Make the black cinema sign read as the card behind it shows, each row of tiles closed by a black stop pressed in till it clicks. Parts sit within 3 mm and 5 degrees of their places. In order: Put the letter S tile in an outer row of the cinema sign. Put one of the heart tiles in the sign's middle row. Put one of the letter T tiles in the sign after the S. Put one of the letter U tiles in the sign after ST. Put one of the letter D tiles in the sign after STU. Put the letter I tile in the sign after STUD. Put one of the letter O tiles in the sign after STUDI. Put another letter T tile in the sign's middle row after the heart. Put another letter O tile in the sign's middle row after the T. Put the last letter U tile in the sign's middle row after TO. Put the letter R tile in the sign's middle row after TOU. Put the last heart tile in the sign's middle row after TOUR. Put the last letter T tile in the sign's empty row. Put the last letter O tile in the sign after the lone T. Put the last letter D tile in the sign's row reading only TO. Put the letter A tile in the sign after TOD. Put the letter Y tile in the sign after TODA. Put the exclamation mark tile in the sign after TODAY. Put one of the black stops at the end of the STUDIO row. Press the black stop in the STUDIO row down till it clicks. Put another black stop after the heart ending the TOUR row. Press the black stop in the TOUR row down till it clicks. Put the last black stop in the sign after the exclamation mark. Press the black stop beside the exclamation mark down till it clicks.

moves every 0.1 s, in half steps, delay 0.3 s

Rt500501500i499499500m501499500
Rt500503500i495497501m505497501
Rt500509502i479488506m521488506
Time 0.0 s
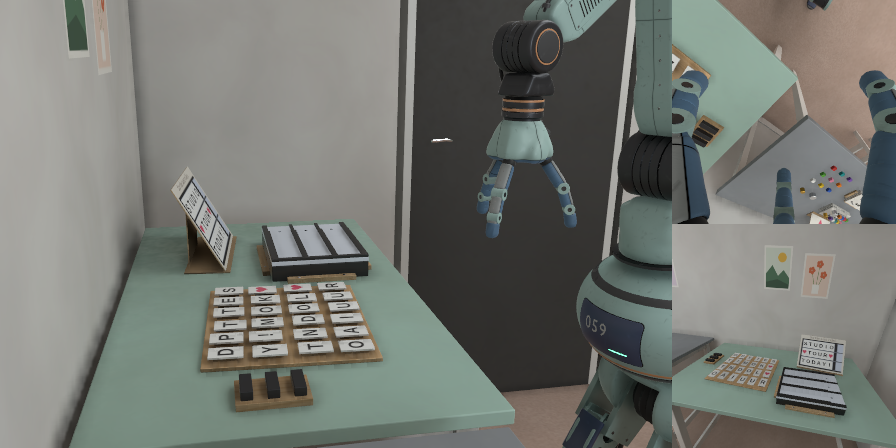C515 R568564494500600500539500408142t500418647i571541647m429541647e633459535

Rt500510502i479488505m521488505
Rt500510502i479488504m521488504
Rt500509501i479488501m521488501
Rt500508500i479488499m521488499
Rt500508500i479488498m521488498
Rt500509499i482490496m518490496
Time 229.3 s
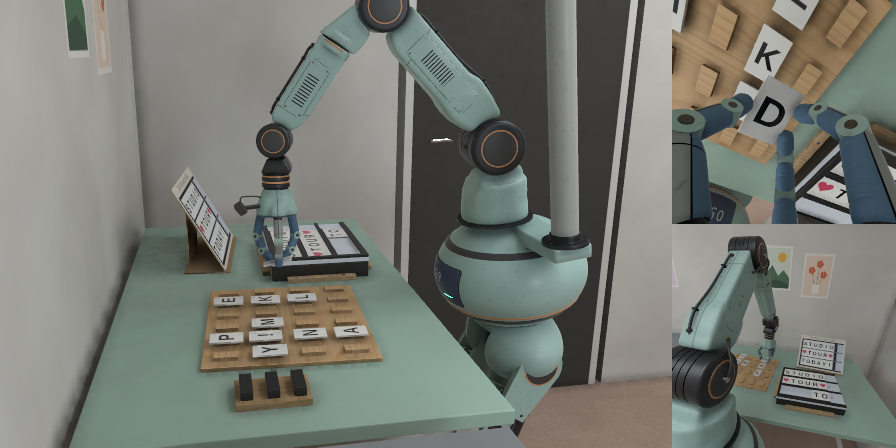C515 R470612600501600494485506599037t500459647i517510647m484511647e524480606

R525500608
R525500608500500500500
R525500608499500498500
R525500608499500498500
R525500608
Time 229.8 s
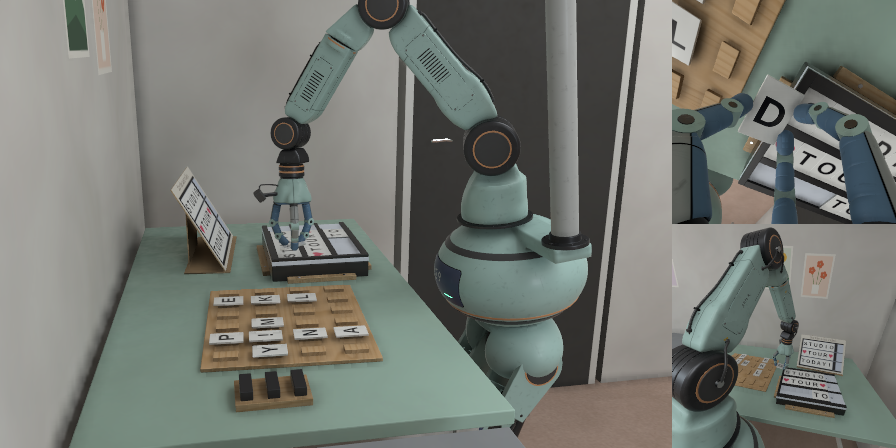C515 R476612626501600492485508599037t500459647i517510647m484511647e526479617

R525500608500498500500
R523500606499498498500
R523500606
R523502606499500498500
R525500605
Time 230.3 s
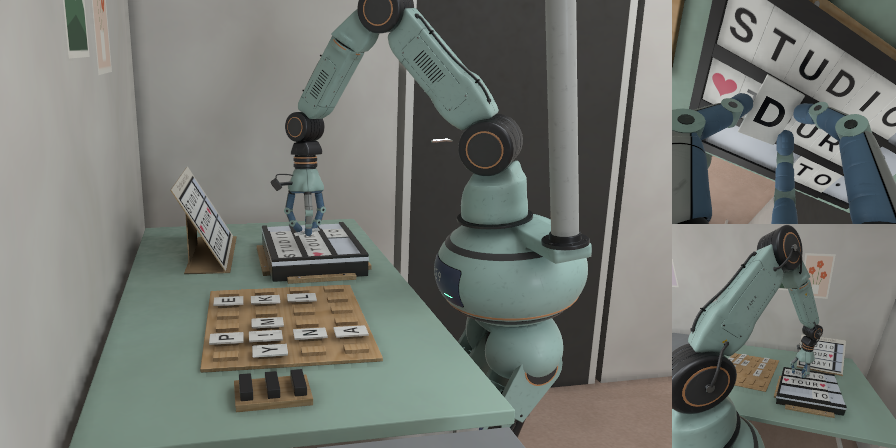C515 R483611655502600490484510598037t500459647i517510647m484511647e528480631

R525500608500500500500
R525500608500498500500
R523504606497498499500
R521516598
R520528587
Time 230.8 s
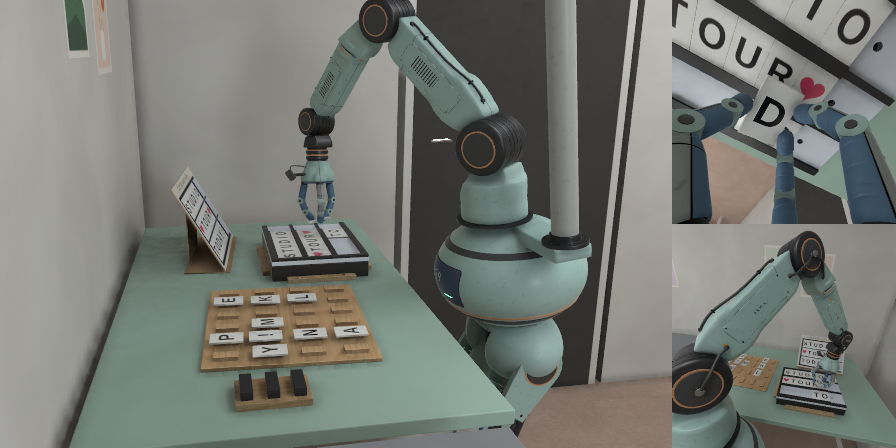C515 R489612684502599488484512598037t500459647i517510647m484511647e530486647

R513536553
R504538521
R499524503
R500508500
hold
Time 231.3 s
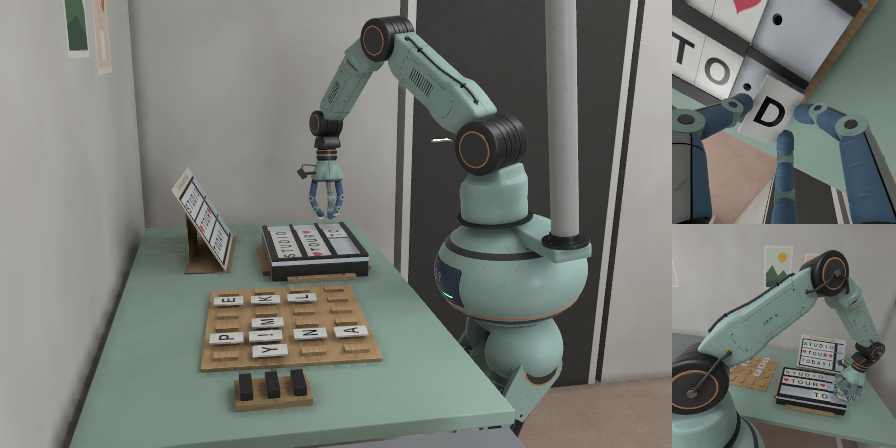C515 R495617708503599486483514598037t500459647i517510647m484511647e531496662

hold
R501500502500496507500
R501502502499494513500
R503504501499494510500
R503506501500496507500
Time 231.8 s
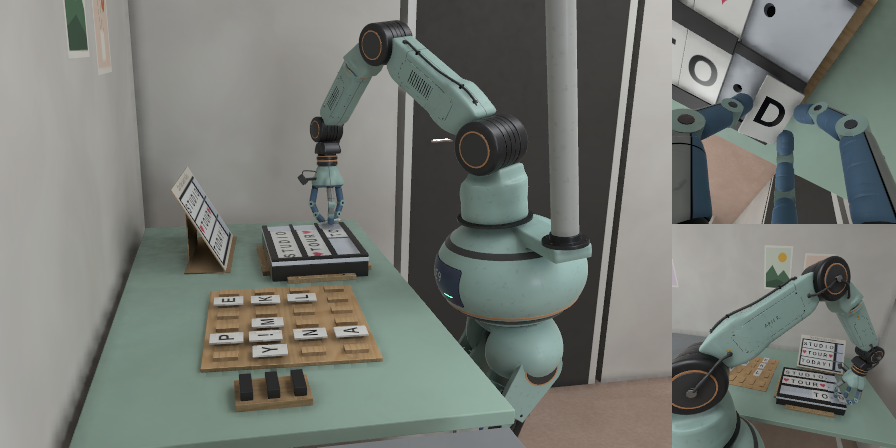C515 R495620708503599487483513598037t500459647i517510647m484511647e530498663

R500508500
R500510500
hold
hold
Rt500494500i500501500m498498499
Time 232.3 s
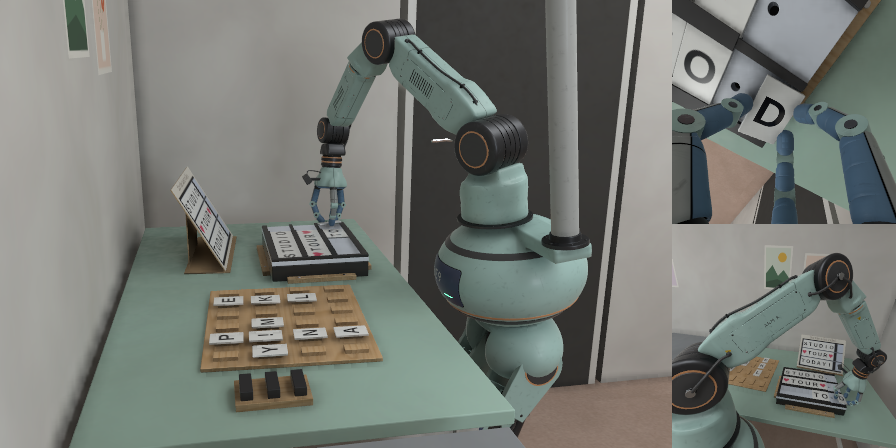C515 R495621708495599486478512597037t500459647i517509647m484511647e532497664

Rt500493500
Rt500492500m497497499
Rt500493500m498499500
Rt500497500m500501501
Rt500500499m501502501
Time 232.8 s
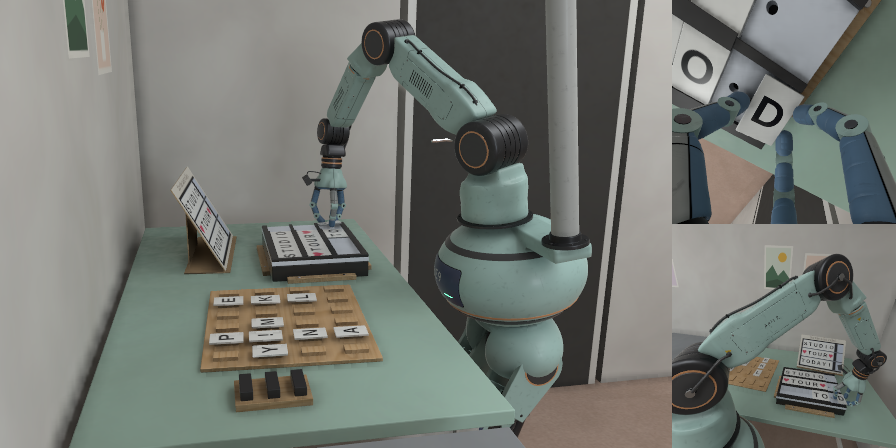C515 R495622708495599486478512597040t500454647i516510646m483509646e532498665

Rt500502499
hold
Rt500501500m501500500
Rt500501500
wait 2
Rt500506500
hold
Rt500506500
Rt500505500
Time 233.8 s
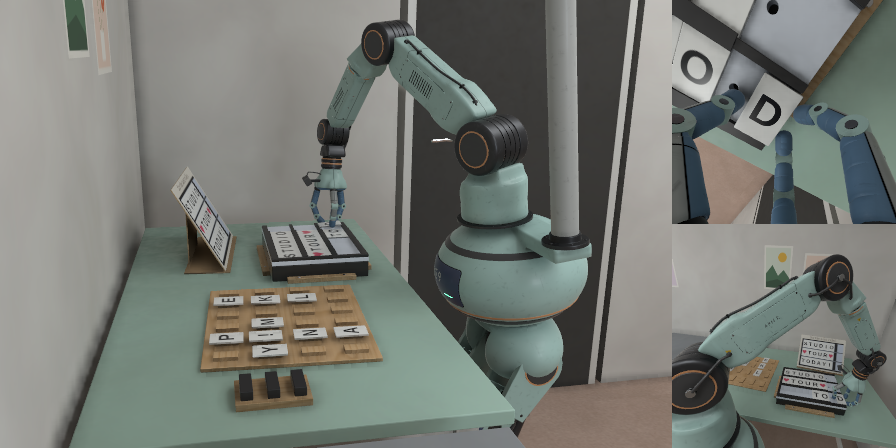C515 R495622708495599486478512597042t500451647i516510646m483510647e532498665

Rt500506500
Rt500506500
Rt500507499
Rt500508498m500498499
Rm500497499
Ri500499500m500495499
Rt500506499i501500500m501495499
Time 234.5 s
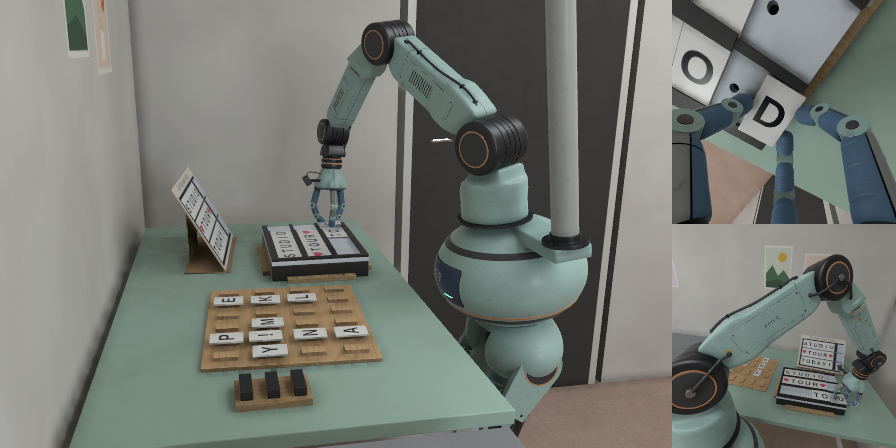C515 R495622708495599486478512597037t500459647i516511647m483511647e532498665

hold
hold
R496502500t500499501m501498500
R494502499
R494502499t500499501m501497499
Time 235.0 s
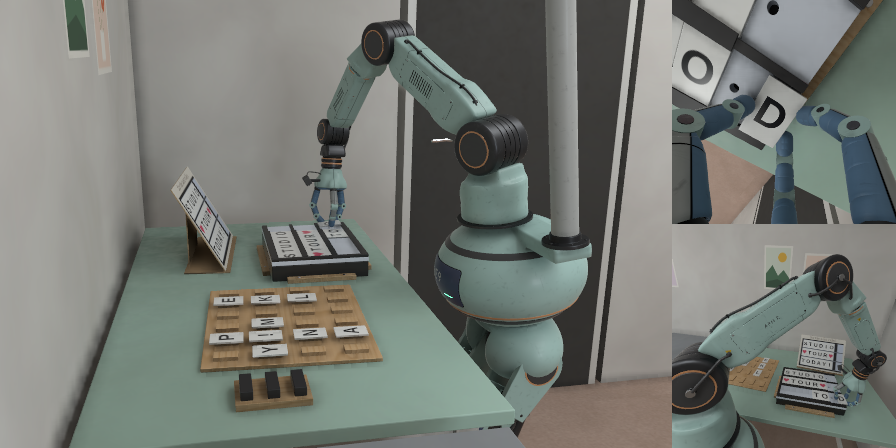C515 R495622708495599486478512597037t500461646i516513647m483511647e532498665

R497500499m500499500
Rt500500499i500501500m500501500
Rt500501499m500501500
hold
hold
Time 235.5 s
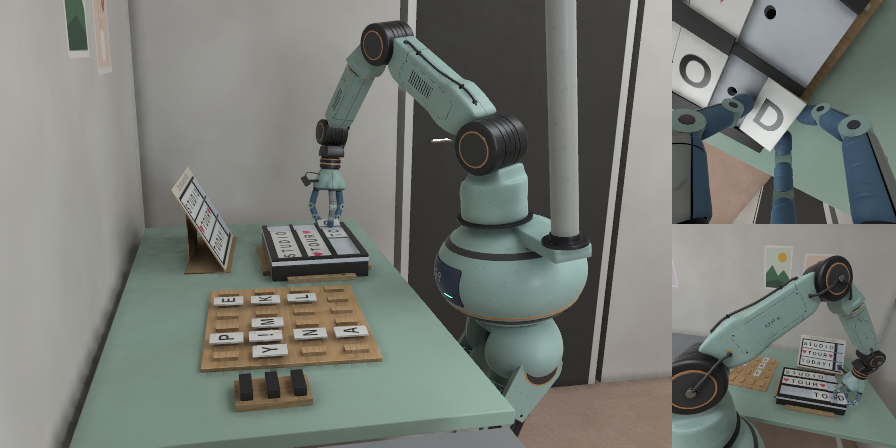C515 R494622708495599486478512597037t500460647i517512647m484508646e531498665

R502500499
R506500498
hold
hold
hold
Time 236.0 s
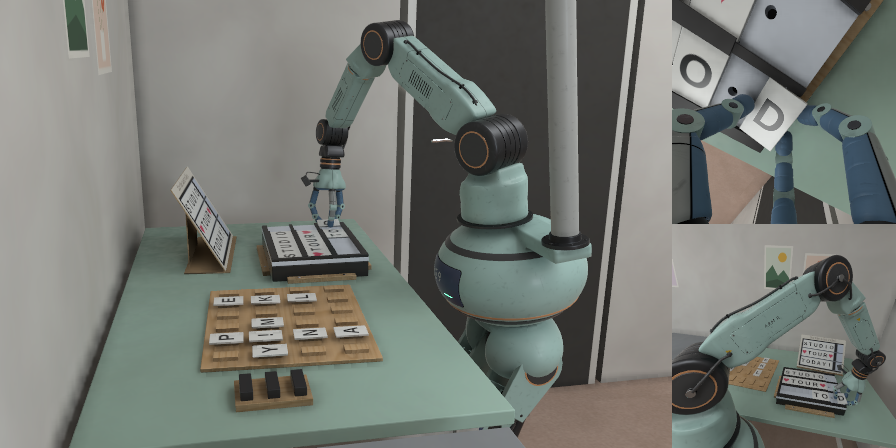C515 R495622708495599486478512597037t500460646i517513647m484509646e531498664

Rt500493500i500496500
hold
Rt500493500
Rt500496500i499499500
hold
hold
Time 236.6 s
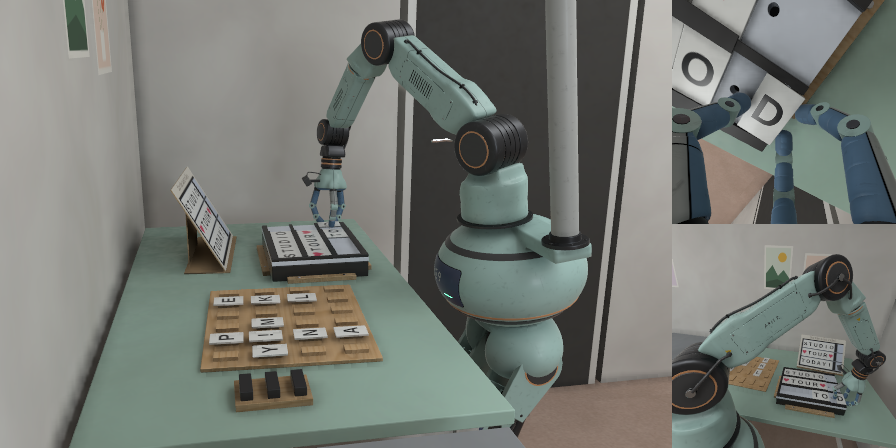C515 R495622708495599486478512597040t500455646i517510647m484509646e532498664

hold
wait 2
R497490499500504493500
R496484498502506484500
R498488489501504487500
R504496476
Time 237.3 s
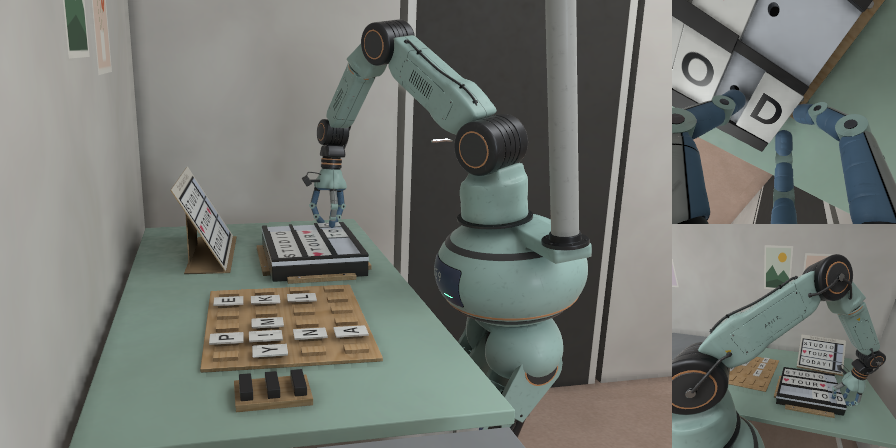C515 R495621708497599486479513597041t500452646i516509647m484509646e531498664

R509500459
R510500449
R510500446
R510500449
R506500458
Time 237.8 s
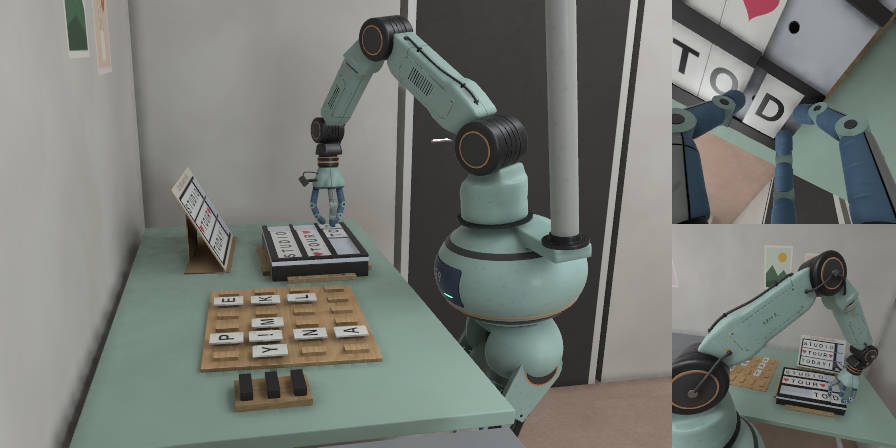C515 R496620701503599487482513597041t500452646i516509647m484509646e530495661

R505500471
R505500485
hold
hold
hold
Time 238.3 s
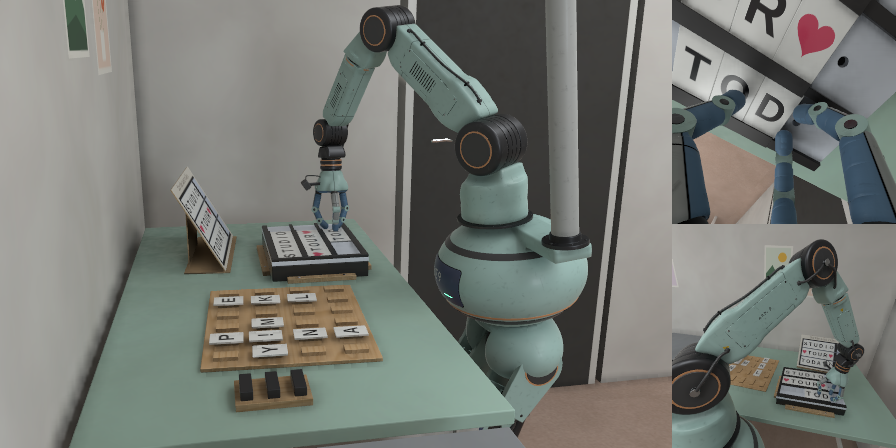C515 R498620690502599487482513597041t500452646i516509647m484509646e530490654

R499484498
R500466488
R502462458
R505466427
R507480405502500499500
R508492395503502501500
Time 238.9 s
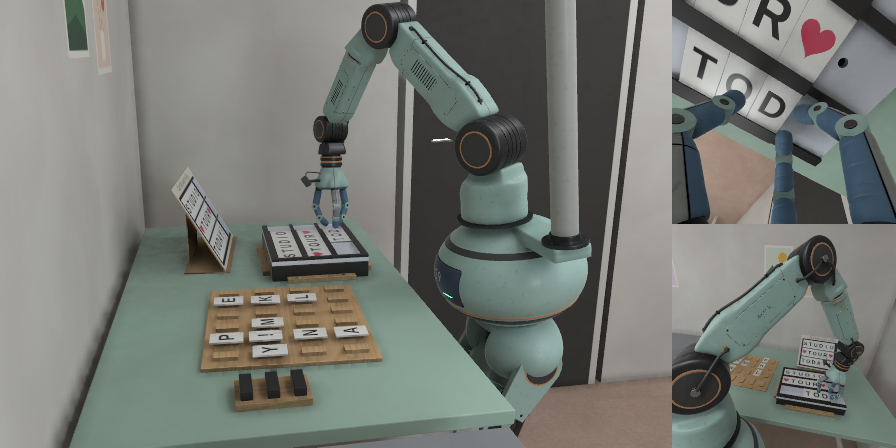C515 R498616689502599487482513597041t500452646i516509647m484509646e532487652

R508498390503502501500
R506500391503502501500
R507502393
R508500390500500500500
R507500393501500502500
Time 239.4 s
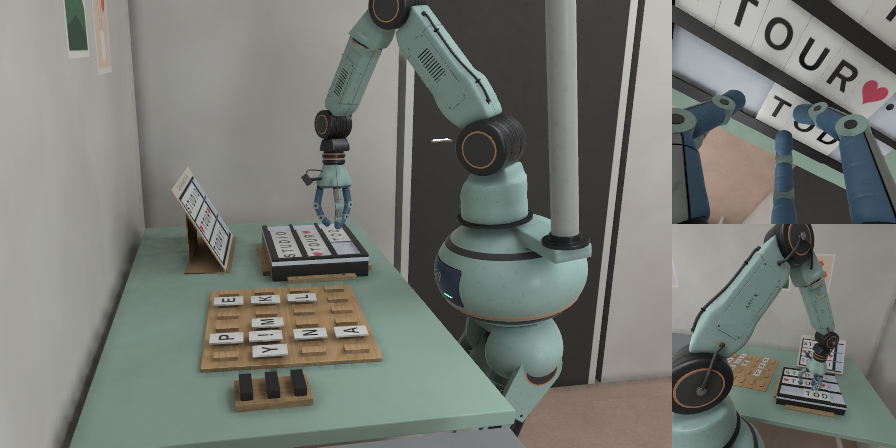C515 R500612662502599490483510598041t500452646i516509647m484509646e535476633

R508500390501502502500
R507500393500502500500
R506500391502500499500
R506500391
R507500393501502502500
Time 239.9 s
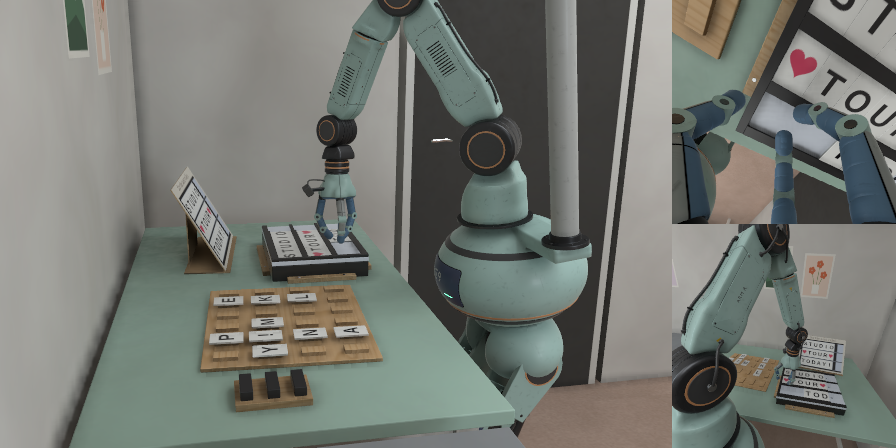C515 R501612635501600492484508598041t500452646i516509647m484509646e537471621

R507500393
R506500391500500500500
R506498391500500500500
R505498390501502502500
R506500391
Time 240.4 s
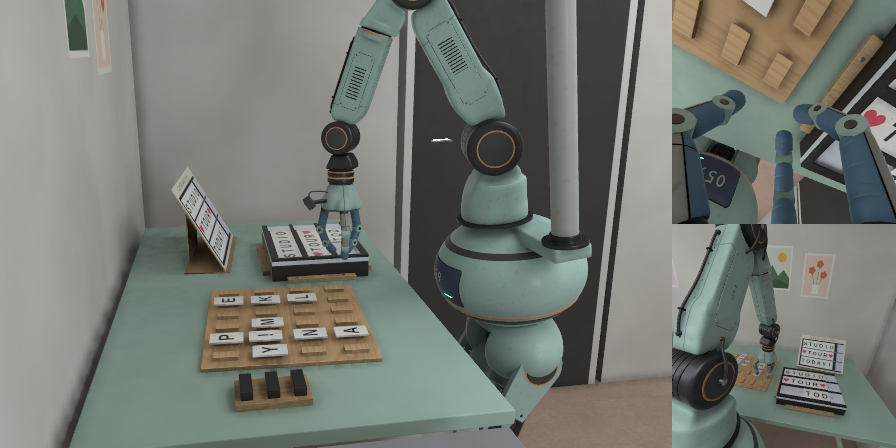C515 R504612603501600495484505599041t500452646i516509647m484509646e540469604

R506500391500500500500
R504498392502500499500
R506500391502502499500
R506506391502502499500
R505516397501502502500
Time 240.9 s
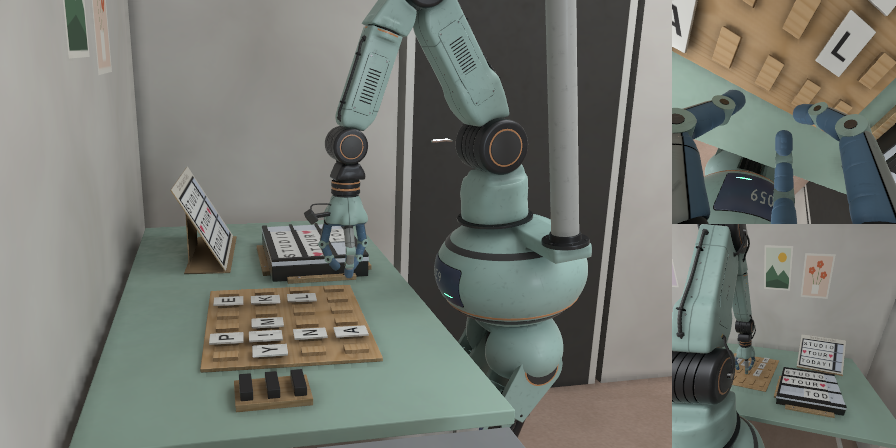C515 R506612574500600498485502599041t500452646i516509647m484509646e541470590

R502540415
R502562441
R499562469499500498500
R499548491
R499526498
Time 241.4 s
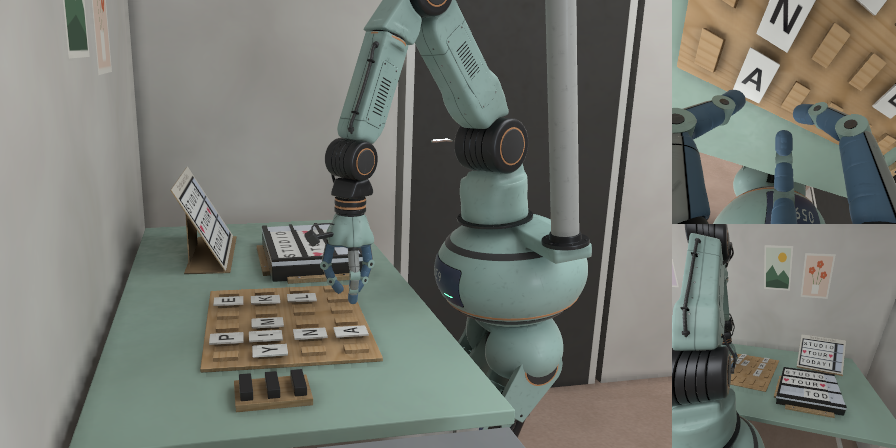C515 R507616550499600500486499599041t500452646i516509647m484509646e538476578

hold
hold
hold
R501510502
R503520501
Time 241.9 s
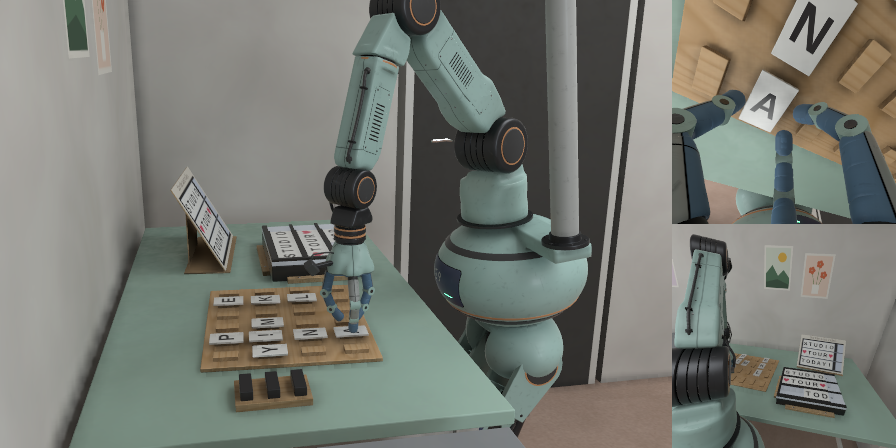C515 R507626545500600500486500599041t500452646i516509647m484509646e532483571

R502522499
R499518498499500503500
R500510500
R501504502500500500500
hold
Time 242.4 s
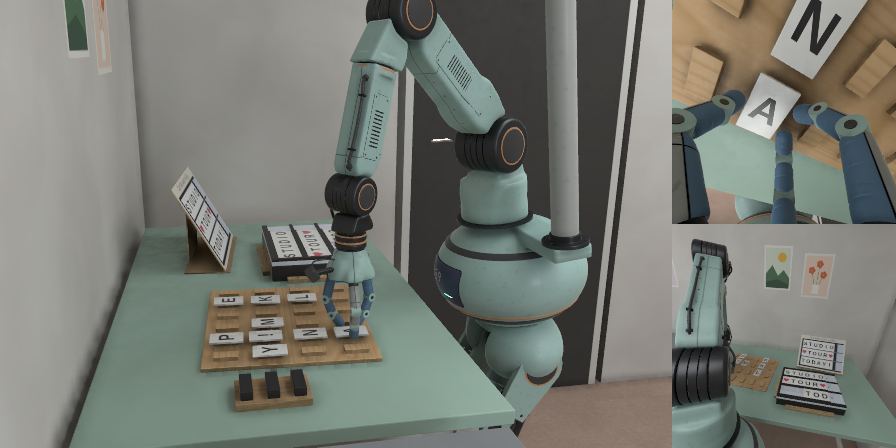C515 R507630545500600500486500599041t500452646i516509647m484509646e530485570

hold
Rt500506500
hold
Rt500506500
Rt500506500
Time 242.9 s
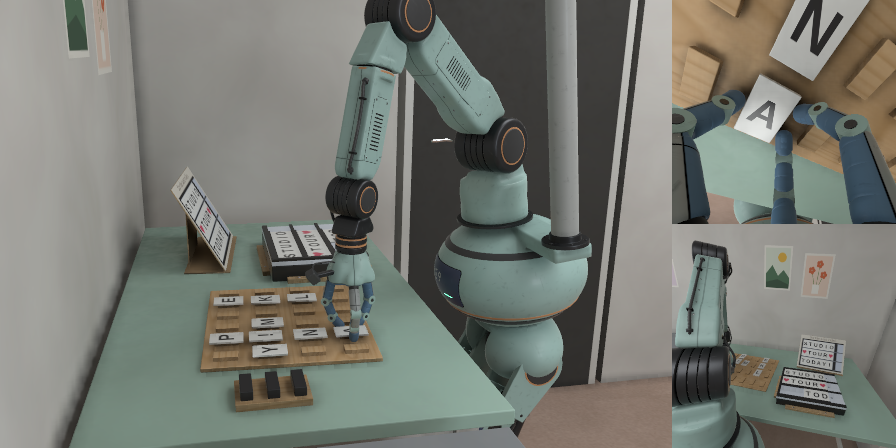C515 R507631546499600500486500599041t500452646i516509647m484509646e530486569

Rt500506500i501500500
Rt500506499i501499499m499499500
Rt500507499i502498499m499498500
Rt500508498i501497499m499496500
Ri501496500
Ri500495500
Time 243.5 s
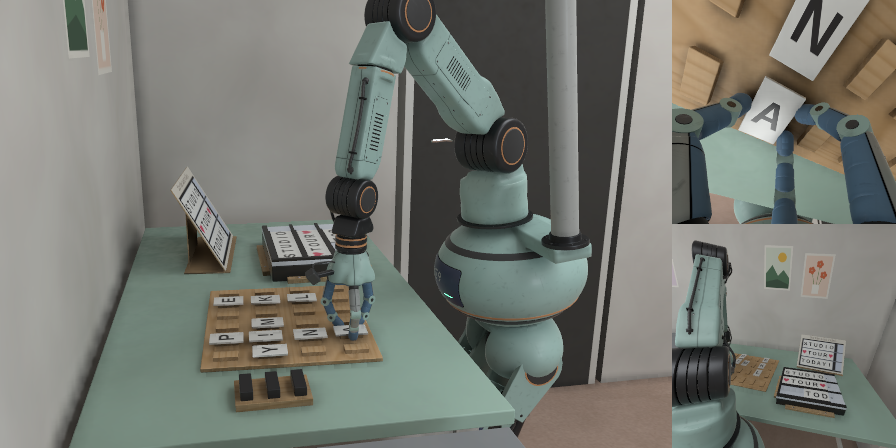C515 R507631546499600500486500599038t500458647i517511647m484511647e530486569

hold
hold
R500482500
R501460502
R499436510
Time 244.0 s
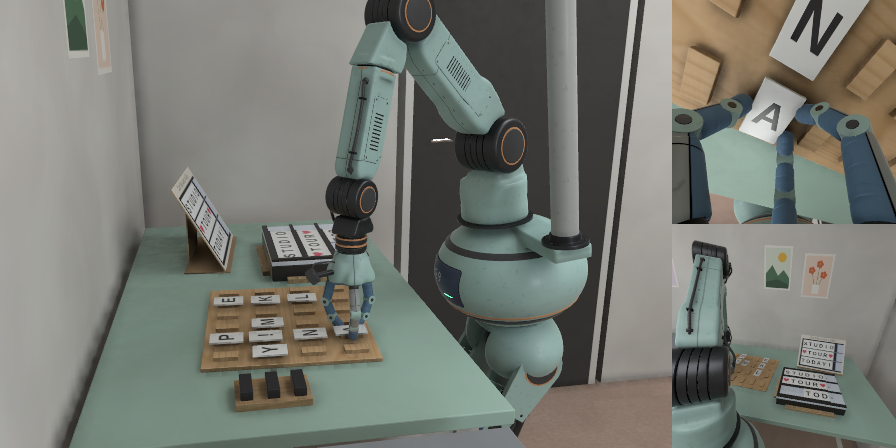C515 R507631546499600500486500599038t500459646i517511647m483511647e530486569

R499424524
R497432554
R494450583
R493474600499500498500
R492492605497500499500
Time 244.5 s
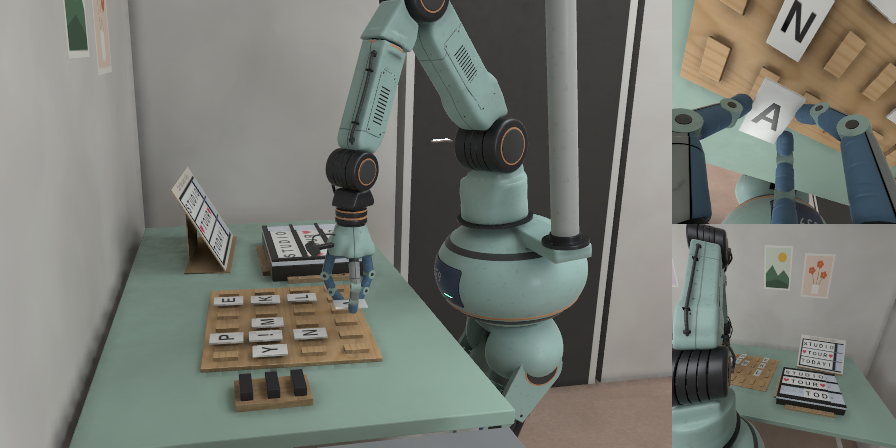C515 R507616549499600500486500599038t500459646i517511647m483511647e537477576

R490500606497498499500
R491502608
R492502610499500498500
R491500608
R490500606500498500500
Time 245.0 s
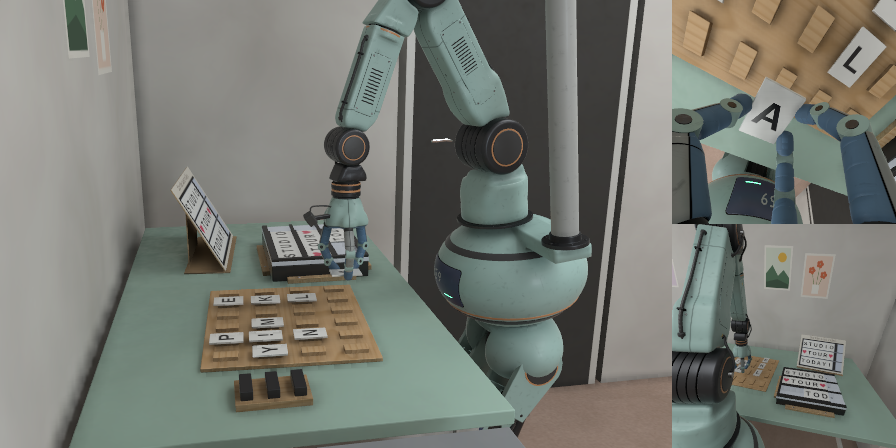C515 R505611577500600497485503599038t500459646i517511647m483511647e541470592

R490502606500498500500
R491502608500500500500
R491500608500500500500
R491500608
R490502606500498500500
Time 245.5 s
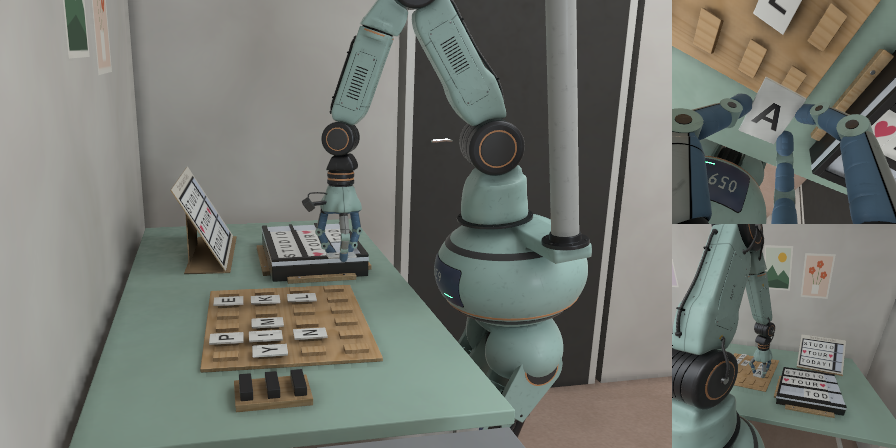C515 R503611606500600494485506599038t500459646i517511647m483511647e540469605

R491502608499498498500
R491502611
R490502606499500498500
R491500608
R491500608
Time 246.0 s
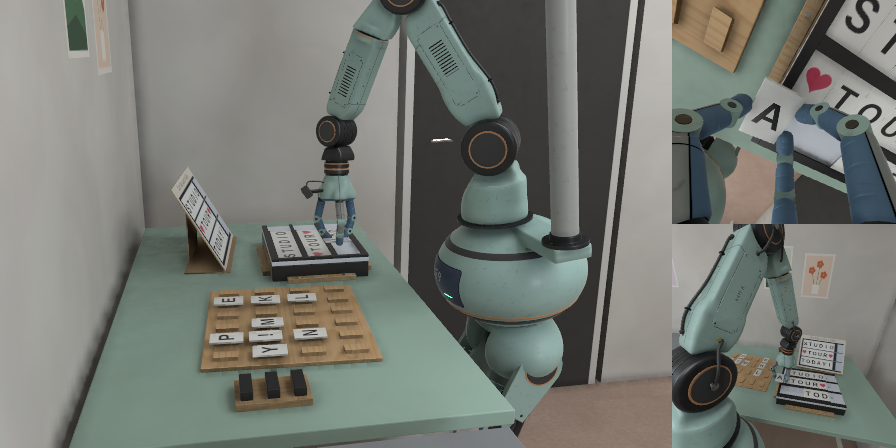C515 R500611638501600492484508598038t500459646i517511647m483511647e537472622

R491500608500500500500
R490500606499500498500
R491500608499498498500
R490500606
R491500608500500500500
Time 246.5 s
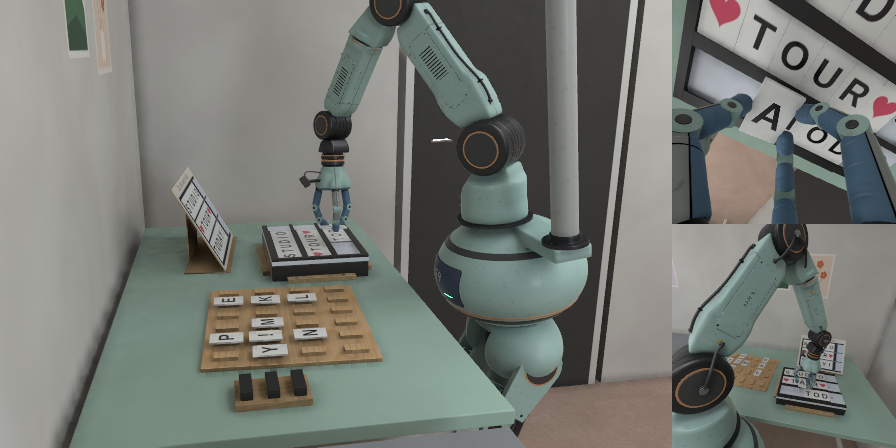C515 R498611667502599489484511598038t500459646i517511647m483511647e534478638

R491502608499500498500
R491504608497500499500
R492516598
R492528584
R495536551
